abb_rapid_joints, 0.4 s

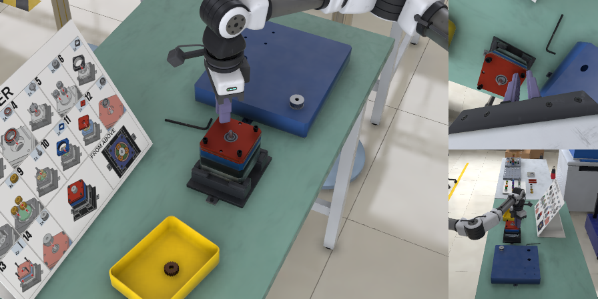R joints 22 95 -80 89 95 -99 -162, 748 218 120, 0 1 -100, 77 -64 -1, 15. Torso joints 612. Camera 203 979 1024, 39 -55 -73, -81 -59 1
MoveAbsJ [21.7,94.8,-80.2,89.4,94.9,-99.4,-161.5], vmax, fine, tool0;
g_MoveTo 15.0;
Set_torso [612.4];

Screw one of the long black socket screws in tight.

MoveAbsJ [21.7,95.1,-80.7,89.4,95.4,-99.0,-125.9], vmax, fine, tool0;
g_MoveTo 0.4;
Set_torso [614.0];
